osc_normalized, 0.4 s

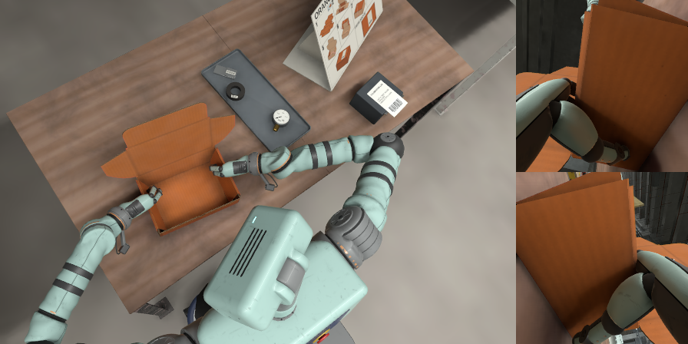R 461 -118 44, 60 27 -75, 15 89 44, 37, tips 8 -8 103, 17 42 103, 4 40 99. L 493 75 51, 48 -46 -74, 14 88 -46, 31, tips 13 -4 104, 18 -59 106, 4 -36 99. Base. Camera 119 131 1179, 22 -29 -93, -57 -81 12

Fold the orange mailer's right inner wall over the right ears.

[-0.009, -0.002, -0.094, 0.000, 0.000, 0.000, 0.17, 0.000, 0.000, 0.000, 0.000, 0.000, 0.000, -0.003, -0.021, 0.013, -0.008, -0.005, -0.043, 0.020, 0.002, -0.004, 0.22, 0.000, 0.000, 0.000, 0.000, 0.000, 0.000, -0.004, -0.055, 0.023, 0.000, 0.000, 0.000]
